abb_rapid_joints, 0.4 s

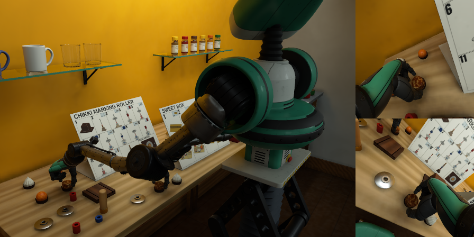R joints 31 9 -74 96 -2 -87 75, 362 84 33, -4 -1 -100, 100 -1 -4, 30, tips 15 15 124, 15 77 126, 7 44 74, -10 41 65, -22 39 59. L joints 36 22 -19 54 21 -44 22, 646 318 35, 11 -11 -99, -96 -26 -7, 30, tips 15 -16 124, 15 -78 126, 6 -44 73, -10 -40 65, -21 -39 59. Torso joints 402. Base. Camera -332 866 660, 58 -75 -32, -78 -62 3
T_ROB_R: MoveAbsJ [30.7,9.4,-74.5,96.3,-2.0,-87.1,74.9], vmax, fine, tool0;
T_ROB_R: g_MoveTo 30.3;
T_ROB_R: Set_thumb [15.4,15.2,124.4];
T_ROB_R: Set_index [15.1,77.4,125.5];
T_ROB_R: Set_middle [6.6,43.6,73.6];
T_ROB_R: Set_ring [-9.9,40.5,65.5];
T_ROB_R: Set_little [-21.7,38.9,59.0];
T_ROB_L: MoveAbsJ [36.3,21.9,-19.3,53.9,21.4,-44.0,22.3], vmax, fine, tool0;
T_ROB_L: g_MoveTo 30.4;
T_ROB_L: Set_thumb [15.2,-15.6,124.3];
T_ROB_L: Set_index [15.2,-78.3,125.7];
T_ROB_L: Set_middle [6.1,-43.7,73.4];
T_ROB_L: Set_ring [-9.6,-40.4,65.2];
T_ROB_L: Set_little [-21.4,-39.2,58.7];
Set_torso [401.8];
Set_base [0.0,0.0,0.0];

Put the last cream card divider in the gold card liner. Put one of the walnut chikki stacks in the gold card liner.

T_ROB_R: MoveAbsJ [30.6,9.6,-74.7,96.0,-2.2,-86.5,75.2], vmax, fine, tool0;
T_ROB_R: g_MoveTo 21.7;
T_ROB_R: Set_thumb [15.4,20.2,124.4];
T_ROB_R: Set_index [15.2,71.1,125.5];
T_ROB_R: Set_middle [6.1,43.5,73.5];
T_ROB_R: Set_ring [-9.9,40.3,66.4];
T_ROB_R: Set_little [-21.3,38.9,59.2];
T_ROB_L: MoveAbsJ [36.4,21.8,-19.4,53.2,21.3,-43.5,22.2], vmax, fine, tool0;
T_ROB_L: g_MoveTo 22.6;
T_ROB_L: Set_thumb [15.2,-20.8,124.3];
T_ROB_L: Set_index [15.2,-71.2,125.6];
T_ROB_L: Set_middle [6.5,-43.7,74.7];
T_ROB_L: Set_ring [-10.1,-40.4,66.5];
T_ROB_L: Set_little [-21.3,-39.2,59.5];
